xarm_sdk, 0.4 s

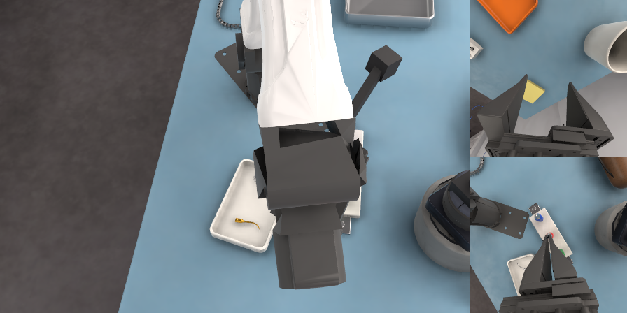R 66 -132 907, -44 -25 -86, -48 88 -1, 4. L 397 296 959, -3 2 -100, 0 100 2, 75. Camera 334 140 1470, -24 -50 -83, -85 52 -7
right.set_servo_cartesian([66.4, -132.3, 907.0, -179.5, -30.2, -151.7])
right.set_gripper_position(44)
left.set_servo_cartesian([397.3, 296.1, 959.0, 178.8, -1.8, -179.8])
left.set_gripper_position(850)

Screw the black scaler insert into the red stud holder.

right.set_servo_cartesian([67.1, -137.1, 907.0, -179.9, -29.9, -192.6])
right.set_gripper_position(0)
left.set_servo_cartesian([397.4, 295.9, 958.9, 178.8, -1.8, -179.9])
